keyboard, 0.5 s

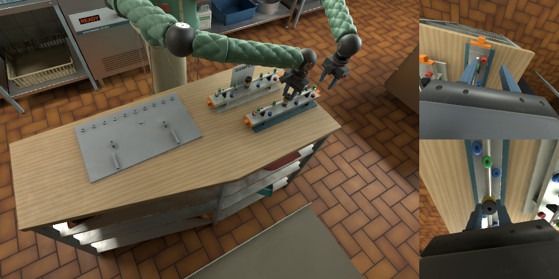R 414 817 799, 0 100 0, -63 0 78, 31. L 603 789 866, 0 100 0, 48 0 -88, 49. Base. Camera 938, 4 84 55, 100 -5 0

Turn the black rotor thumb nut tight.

R> d1 r1 e56 x31
